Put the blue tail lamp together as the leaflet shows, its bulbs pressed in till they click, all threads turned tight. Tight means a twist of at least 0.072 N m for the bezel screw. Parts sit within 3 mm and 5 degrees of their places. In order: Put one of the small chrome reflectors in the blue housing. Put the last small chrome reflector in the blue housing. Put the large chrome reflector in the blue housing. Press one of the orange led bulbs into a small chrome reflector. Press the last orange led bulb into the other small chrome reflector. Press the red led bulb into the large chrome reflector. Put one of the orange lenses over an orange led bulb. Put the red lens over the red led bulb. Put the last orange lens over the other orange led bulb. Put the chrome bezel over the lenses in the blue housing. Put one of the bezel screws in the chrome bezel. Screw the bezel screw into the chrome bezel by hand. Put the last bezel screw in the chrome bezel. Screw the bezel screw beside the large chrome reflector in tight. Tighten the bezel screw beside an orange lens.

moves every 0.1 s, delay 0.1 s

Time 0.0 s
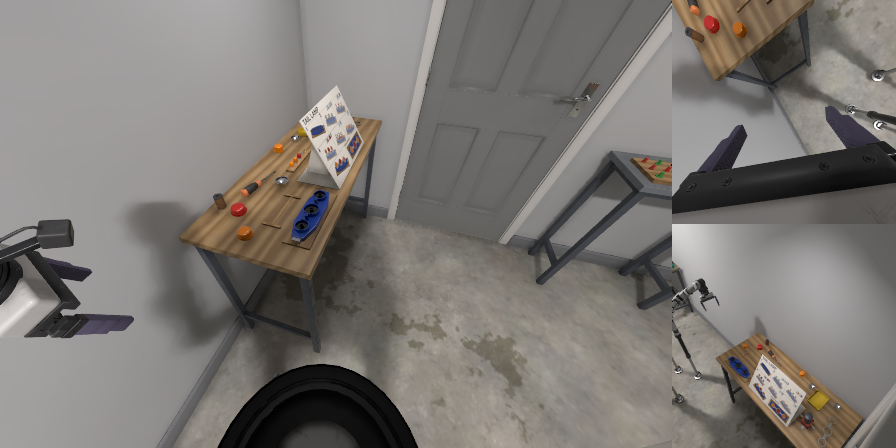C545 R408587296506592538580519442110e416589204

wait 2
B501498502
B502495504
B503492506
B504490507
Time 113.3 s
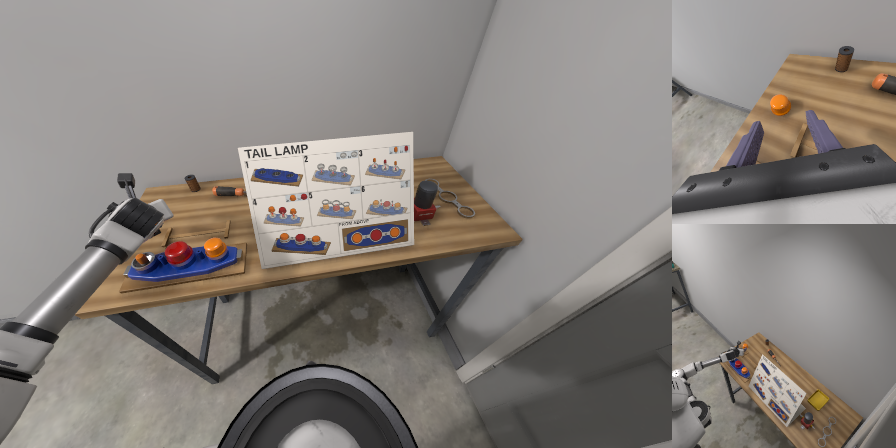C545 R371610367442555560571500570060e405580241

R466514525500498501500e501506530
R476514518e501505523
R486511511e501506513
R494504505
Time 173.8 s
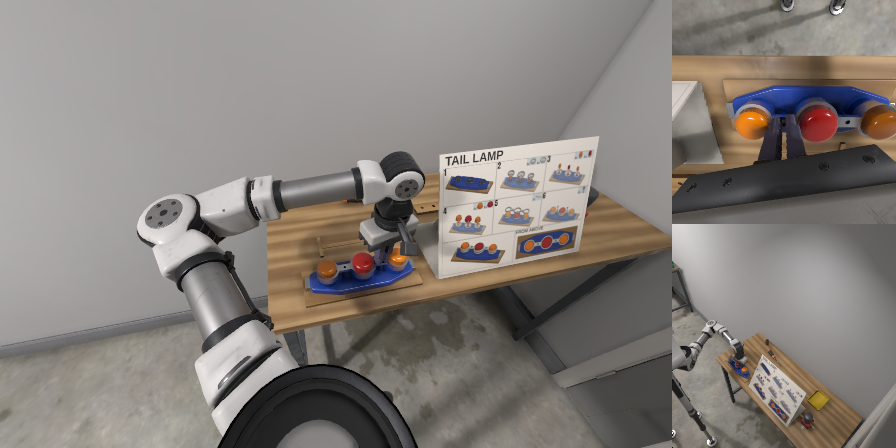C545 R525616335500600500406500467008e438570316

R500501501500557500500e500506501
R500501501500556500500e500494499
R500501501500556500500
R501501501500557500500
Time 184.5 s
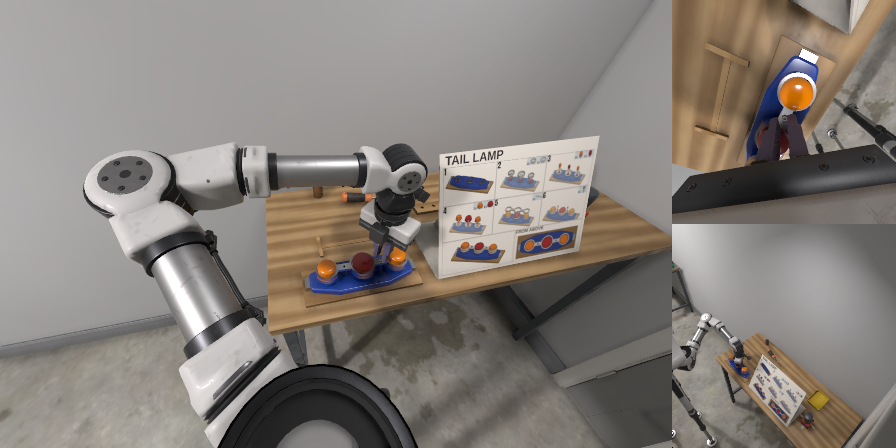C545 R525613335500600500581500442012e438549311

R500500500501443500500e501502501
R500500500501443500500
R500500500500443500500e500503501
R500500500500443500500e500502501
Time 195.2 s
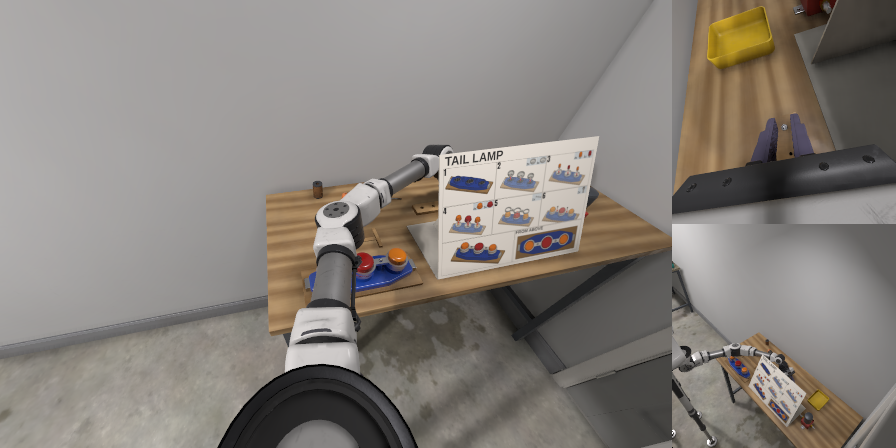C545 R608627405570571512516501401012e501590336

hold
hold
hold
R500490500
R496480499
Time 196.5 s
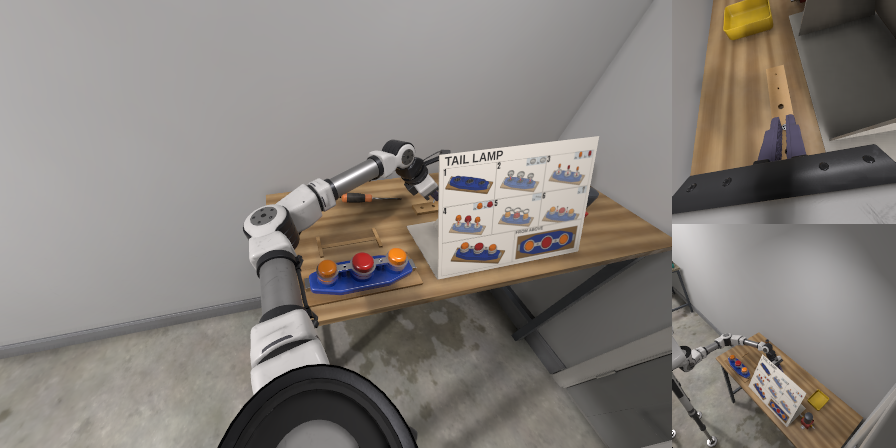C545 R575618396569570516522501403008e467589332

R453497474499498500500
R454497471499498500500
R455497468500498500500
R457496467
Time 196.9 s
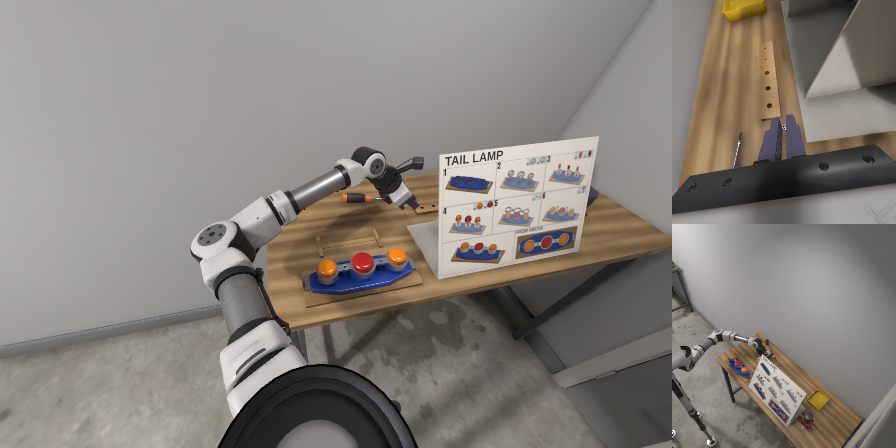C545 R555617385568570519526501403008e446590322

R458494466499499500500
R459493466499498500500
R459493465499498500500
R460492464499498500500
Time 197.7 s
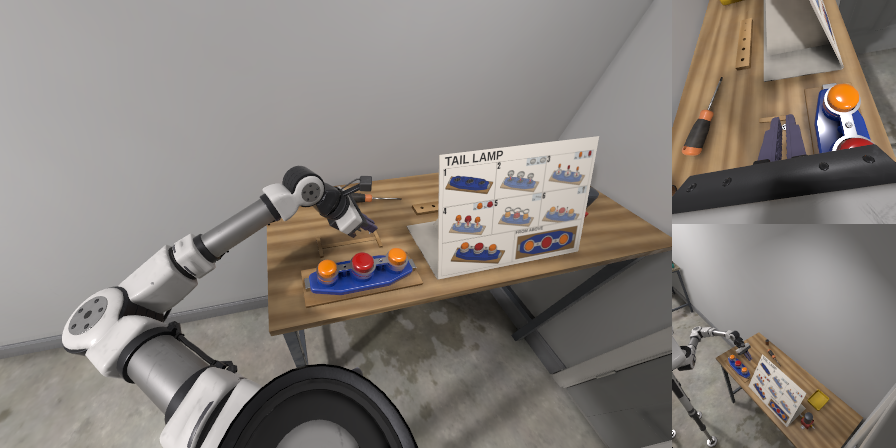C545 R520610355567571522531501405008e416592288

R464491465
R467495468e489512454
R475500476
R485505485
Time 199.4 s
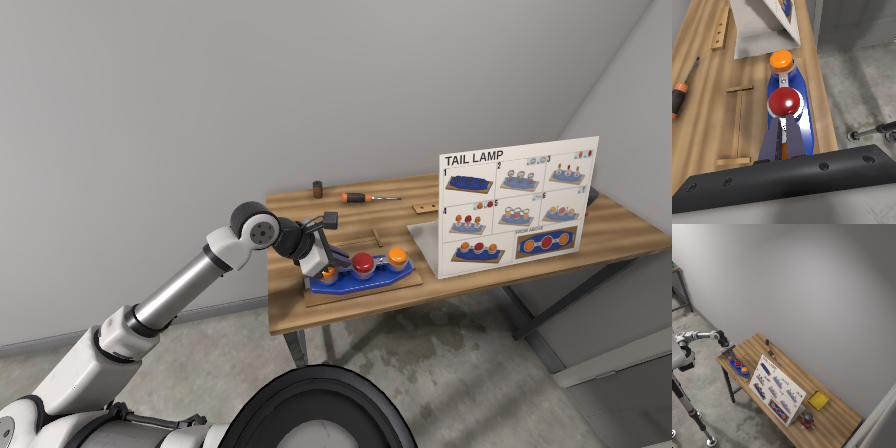C545 R505612331567571522531500405008e408599256

hold
hold
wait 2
R499501499
R499503499
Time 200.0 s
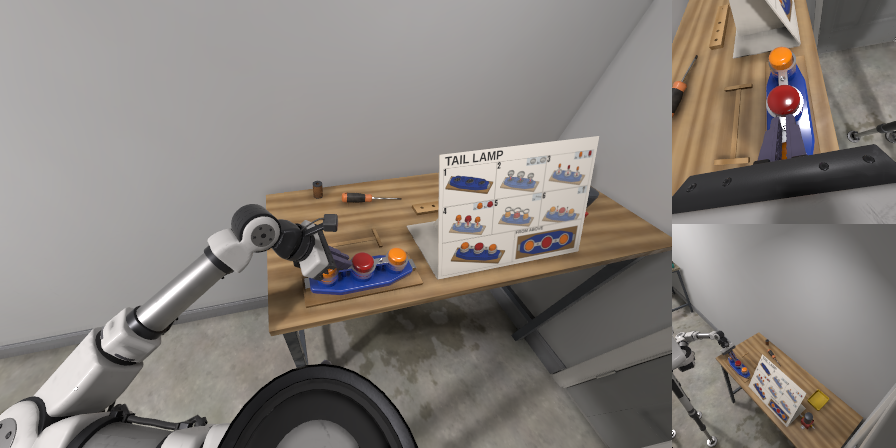C545 R505613331567571522531500405008e408600255

R500504500
R500504500
R500504500
hold
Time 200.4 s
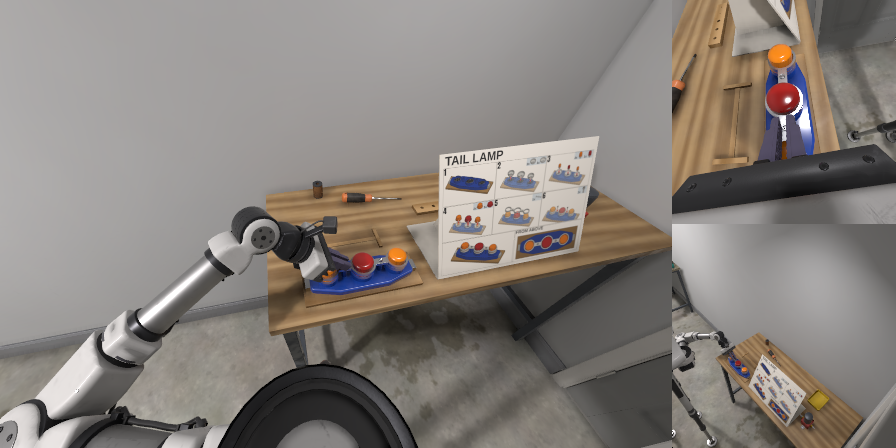C545 R504614331567571522531500405008e408601255

hold
R501503500
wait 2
R502503500
R501503500
R501503501
hold
R500503500
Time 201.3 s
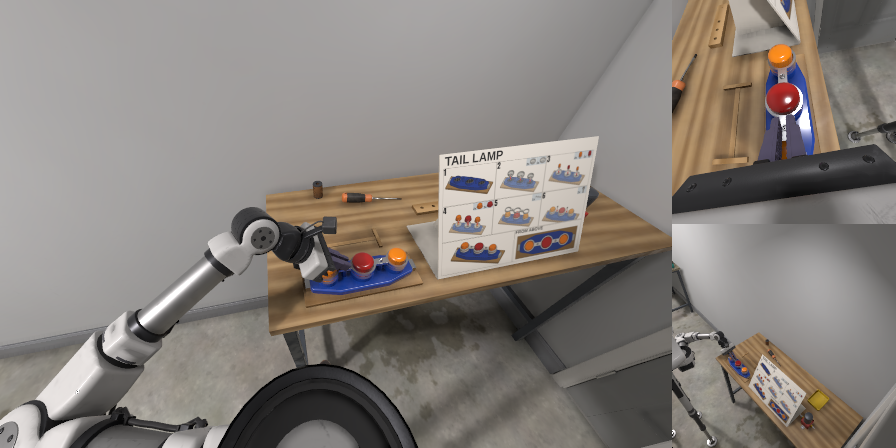C545 R504614332567571522531500405008e408601255

hold
hold
R500500500500500500500
hold
hold
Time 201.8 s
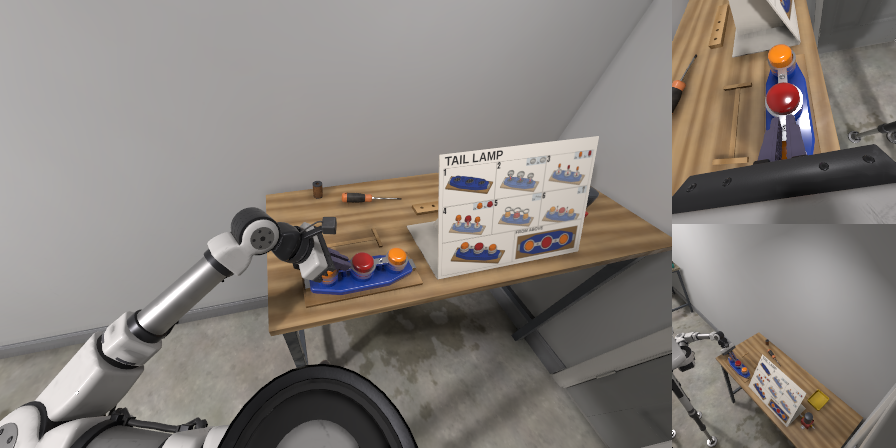C545 R504614331567570522531501405008e408601254

hold
R500500500500500500510
R500500500500500500504
hold
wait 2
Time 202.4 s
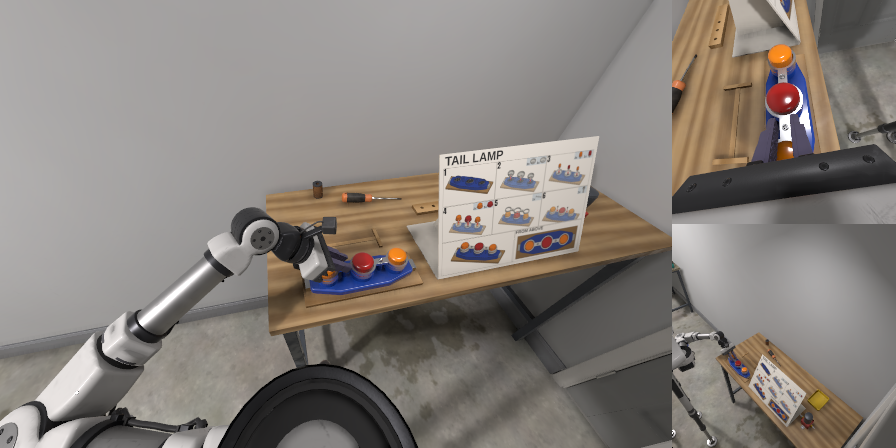C545 R504614331567571522531501405018e408601254

hold
R500497500
R500488500499499500500
R500483501494494500500
R500487501484484501500
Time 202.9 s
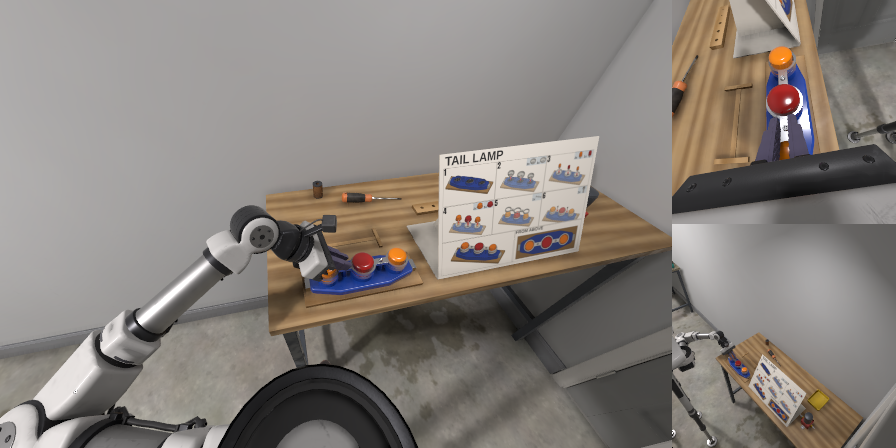C545 R504613331567570522531500405012e408600255

R499494500476475502500
R499498499473471503500
R499499500473468503500
R499500500474467504500
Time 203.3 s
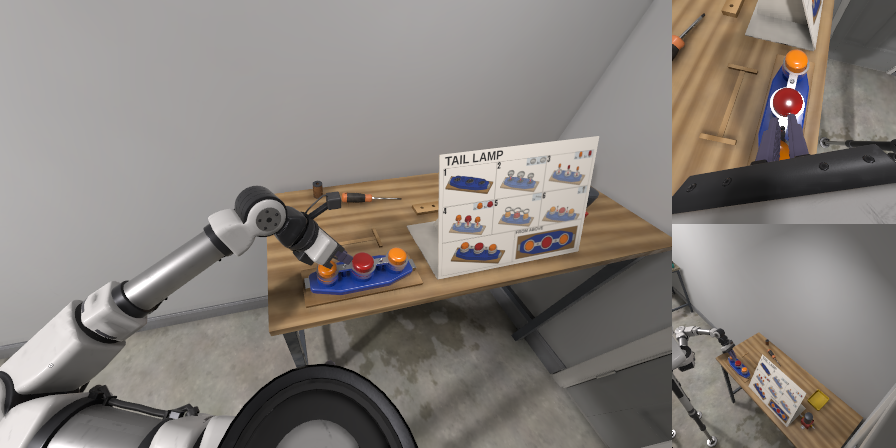C545 R504608331559579519559475423012e406584260

R499501500476466504500
R499501500478465505500
R499501499479464505500
R499501499480464506500
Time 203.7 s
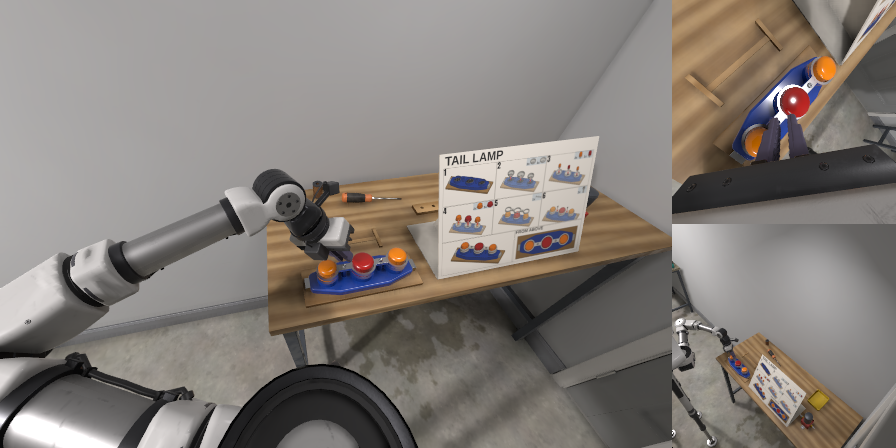C545 R504608331545588514588460473012e408563266

R499501500482463506500e515462514
R499502500484462507500e512478517
R498502500485461507500e510490520
R498501500486461507500e509497523
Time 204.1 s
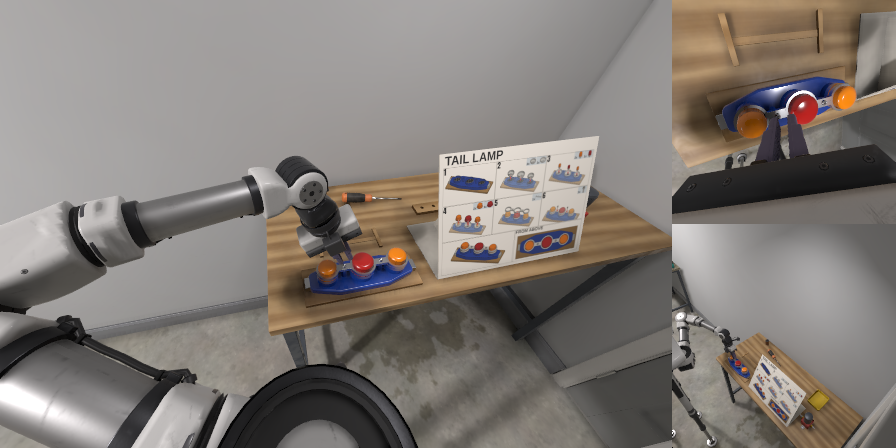C545 R504609331530595510589468533012e414548272

R499501500488461508500e509500525
R499502500490460509500e510503526
R499503500492461510500e511502525
R499503500494462509500e512499522
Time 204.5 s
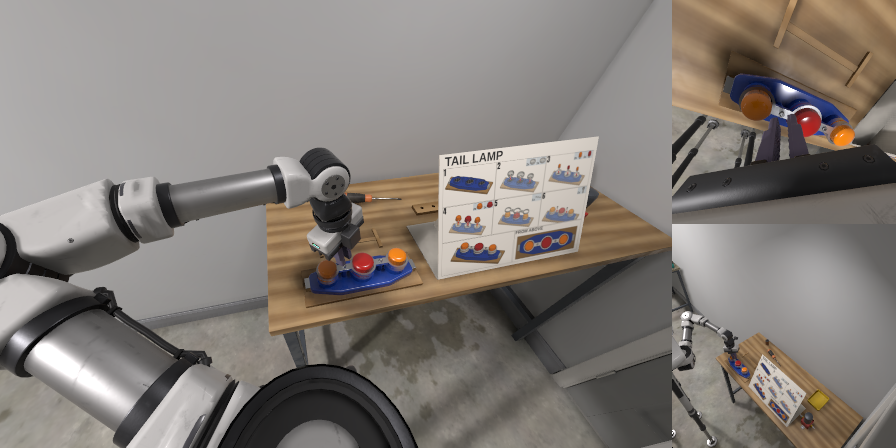C545 R503610331515599505557488581012e418548282

R499503500495467508500
R499504500497476506500
R500505499498486504500e507492507
hold
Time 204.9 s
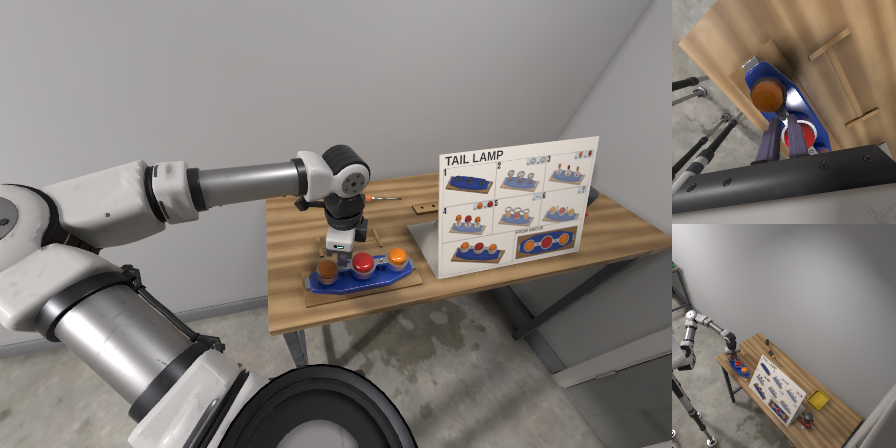C545 R503611331502600501515499599012e423544289

R500501500
hold
hold
R502504500
R503509500
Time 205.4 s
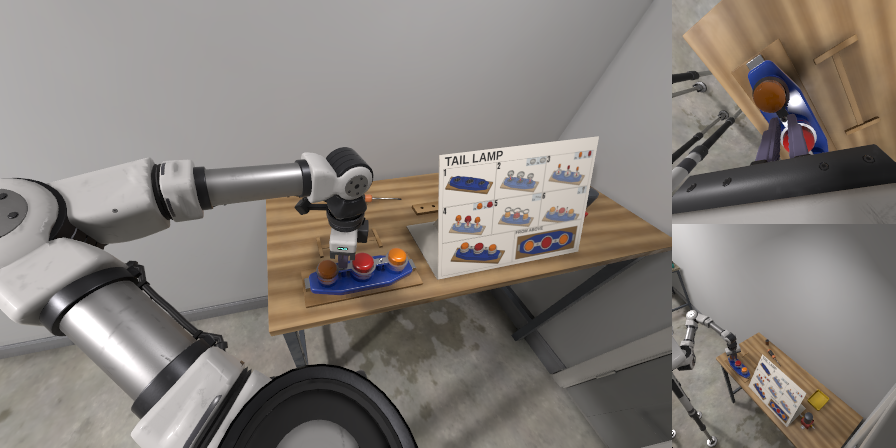C545 R503612331500600500510500600012e423544290

R502510499
R501508499
R500504500
hold
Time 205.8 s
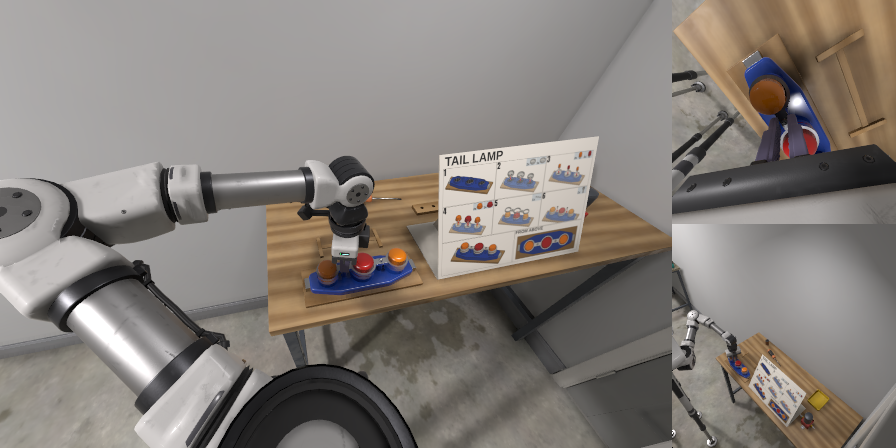C545 R504616331500600500510500600012e424545291

hold
R500500500
R500500500500498500500
R500500500500493500500
R500500500501487501500
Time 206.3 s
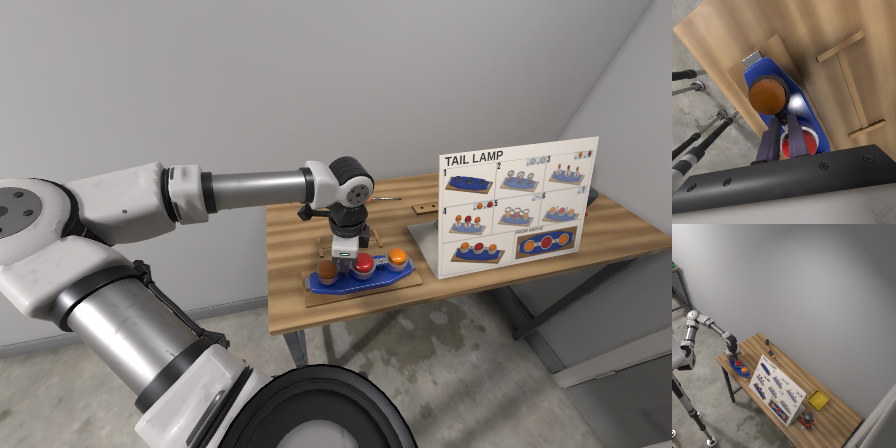C545 R504616331500600500508500600012e424545291

R500500500501484501500
R500500500500485500488
R500500500500490500500
hold
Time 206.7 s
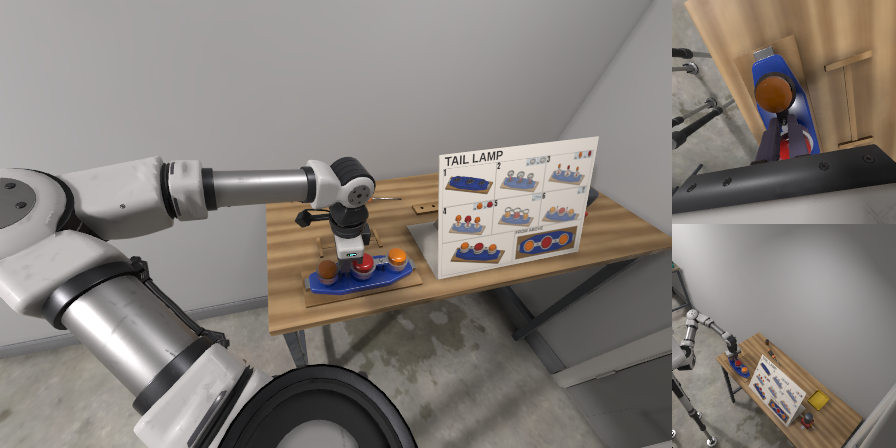C545 R504616331500600500486500599012e425542291

hold
R500500500500504499500
R500500500499524499500
R500500500499545500500e494521506
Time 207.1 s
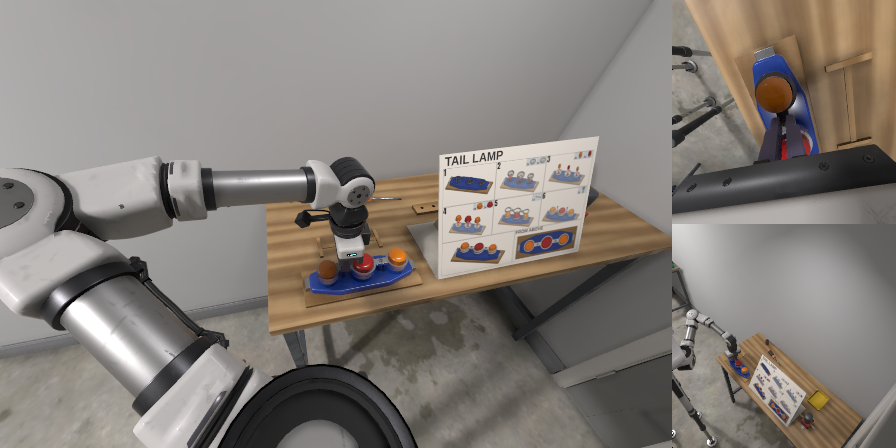C545 R504616331500600500491500600008e425542290

R500500500500555500500
R501501500500557500500
R501501500500557500500
R501501500499557500500e496522506
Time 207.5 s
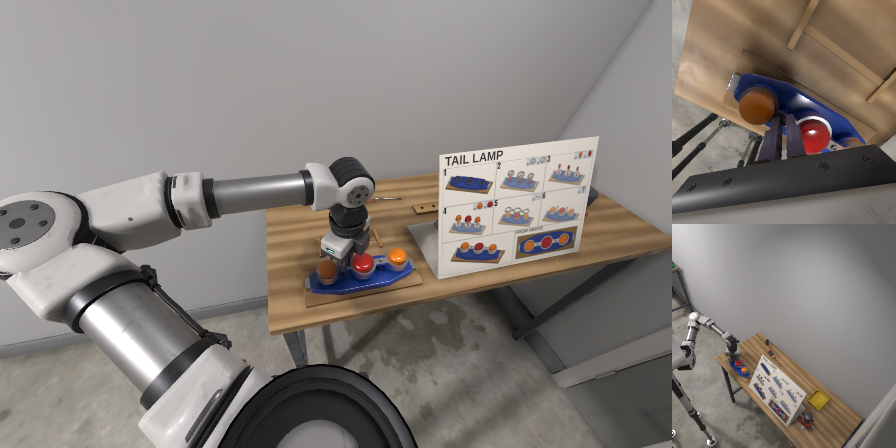C545 R504616331500600500565500576008e422550293

R501501500499557500500
R501501501499557500500
R501501501499557500500
R501501501499557499500e498522505
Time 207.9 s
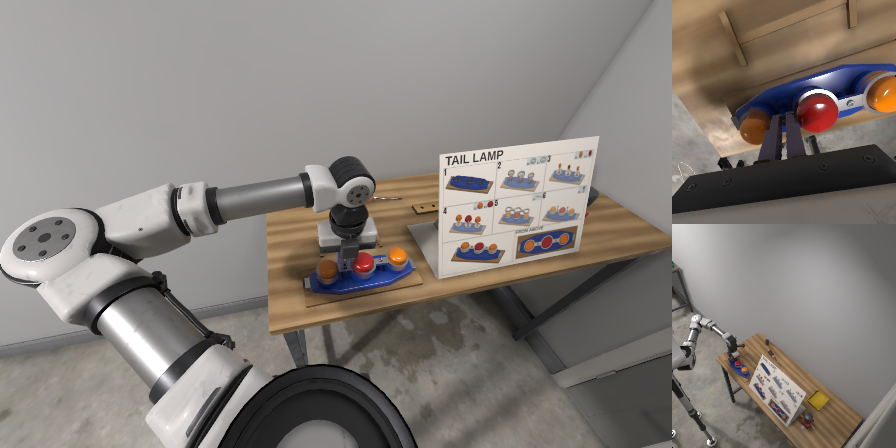C545 R504616331499600500599501513008e421558295

R501501501500558499500
R502501501500558499500
R502501501500557499500
R502501501499557499500
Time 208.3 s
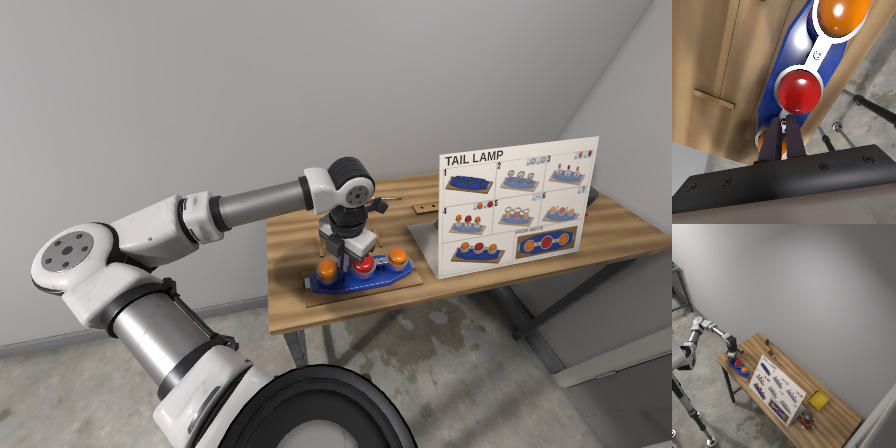C545 R504616331499600500568501427008e421566297

R502501501499557500500
R502501500499557500500e500500501
R502501500500557499500
R502501500499558499500
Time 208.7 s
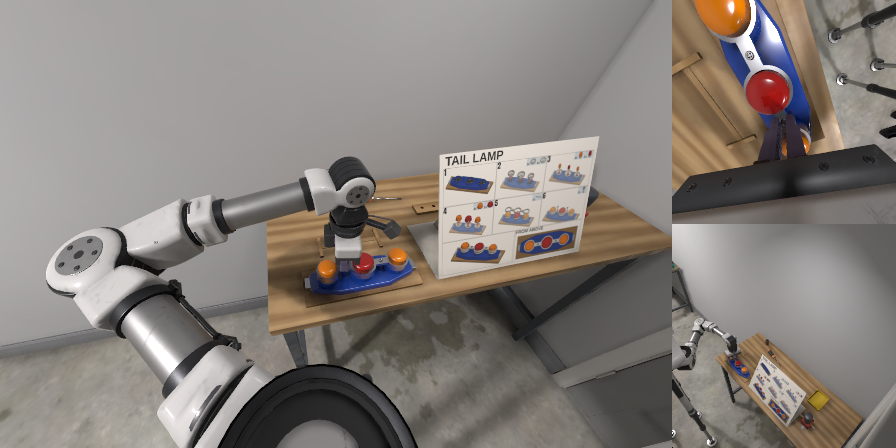C545 R504616331499600500491500400008e421570298

R502501500499558499500e501499500
R502501500499557499500e500492498
R502501500499557499500
R502501500499557500500e500506502
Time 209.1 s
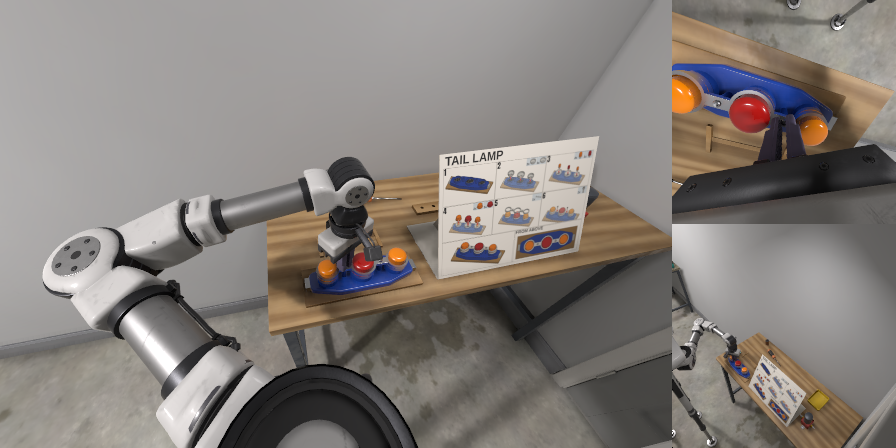C545 R504616331499600501420500440008e421569298

R502501500499557500500e500496500
R502501500499557500500
R502501500499558500500
R502501500499558500500
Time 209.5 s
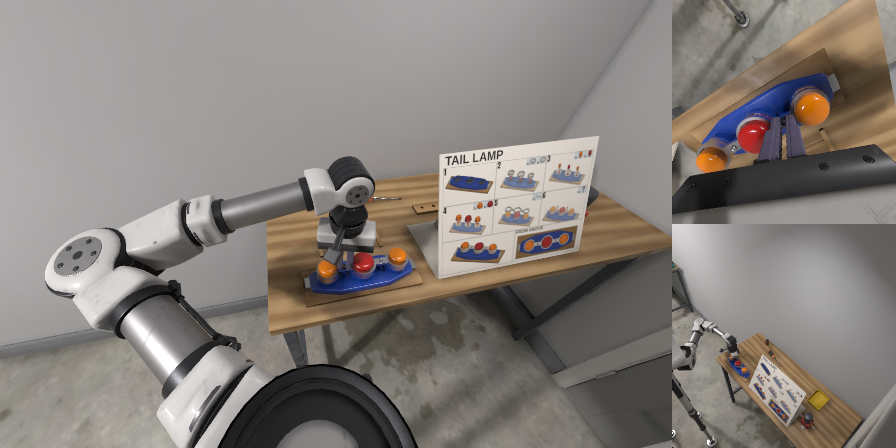C545 R504616331499600500402499520008e421570298

R502501500499557499500
R502501500499553499510
R502501500500534499504
R502501500500513499500
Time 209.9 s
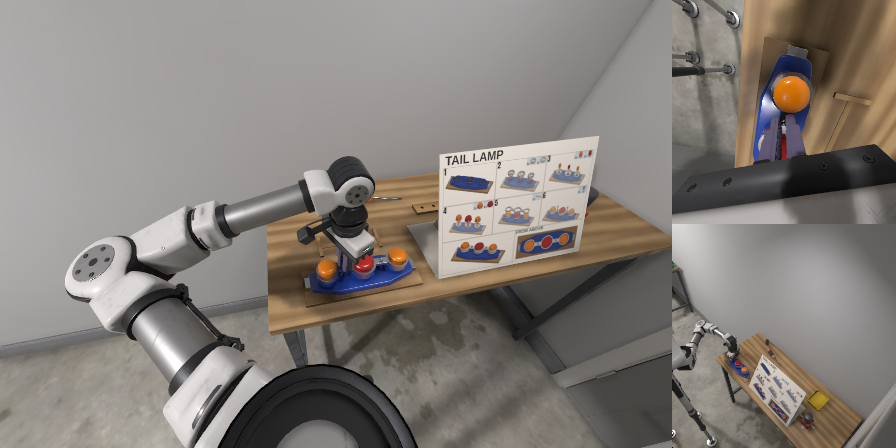C545 R504616331499600500445500583008e422575299

hold
hold
hold
R500500500500500500500
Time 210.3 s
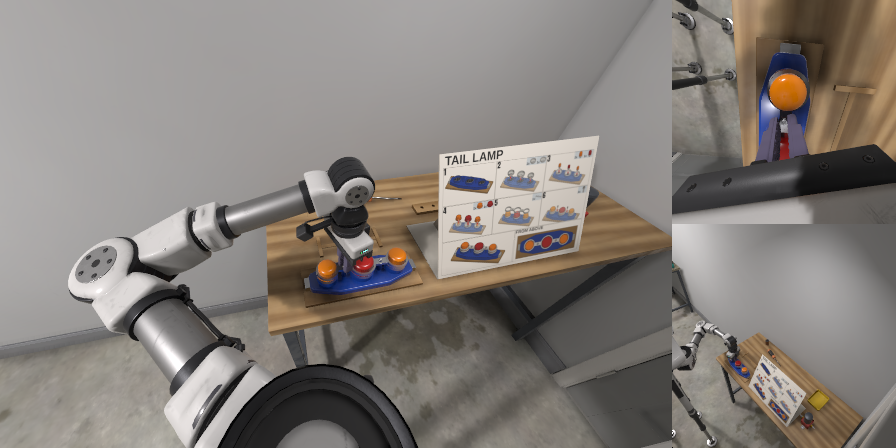C545 R504616331500600500449500586012e422576299

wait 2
R499495500500491500500e498488497
R498491500500483500500e497472493
R498491500500480500500e498472493
R499494499500478500500
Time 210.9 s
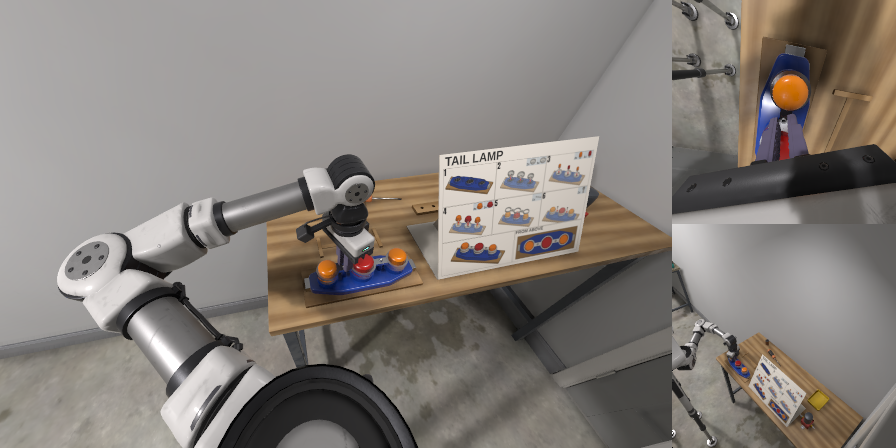C545 R504615331500600500439500579012e421571298

R499497500500466500500
R500499500501453500500
R500500500501446500500
R500500500500444500500
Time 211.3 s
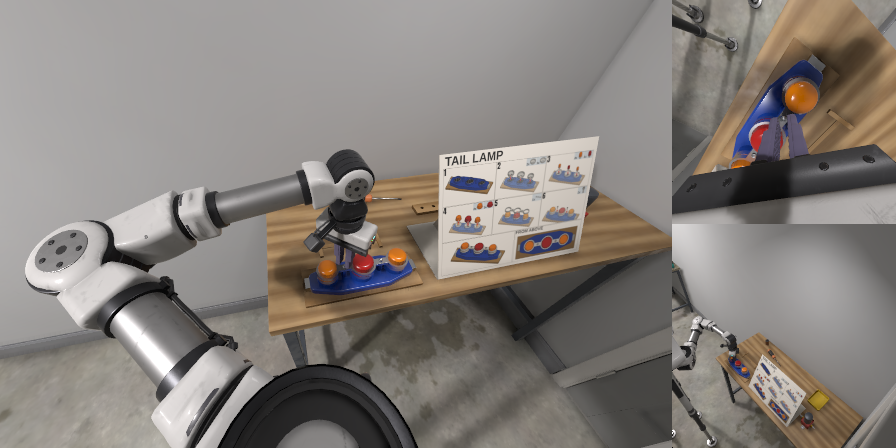C545 R504613331500600500409500541012e421564296

R500500500500444500500
R500500500501445500500e500486495
R499500500501445500500
R500500500500444499500
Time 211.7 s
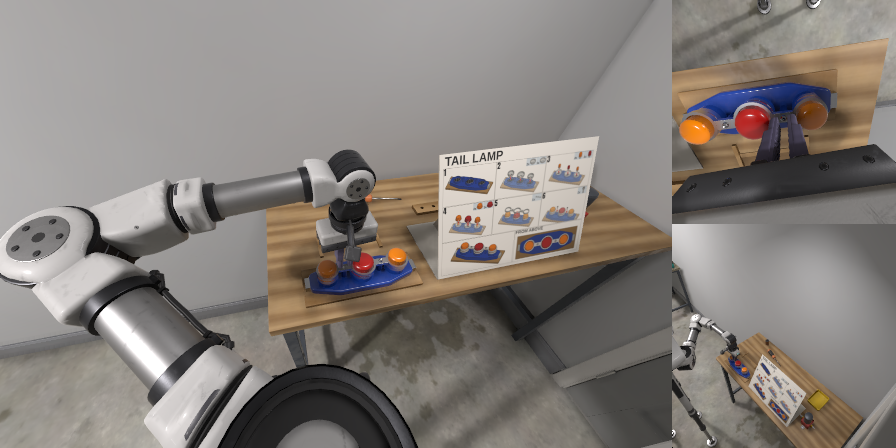C545 R504613331499600500408500461012e421557294

R500500500500444500500
R500500500501445500500
R500500500501445500500e501488495
R500500500501445500500e498501499
